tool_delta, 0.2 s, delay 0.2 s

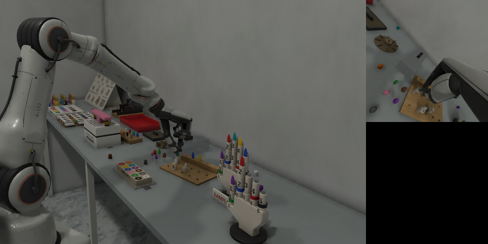R -14 431 1200, 16 98 -9, 77 -7 64, 0, tips 21 57 176, 23 76 178, 9 64 89, -14 61 79, -31 60 72. Base. Camera 508, 0 26 97, 100 -2 0

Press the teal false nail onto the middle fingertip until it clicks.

R496501482500500500501t501508498i501491497m500500500r500500500l501500500 B500500500
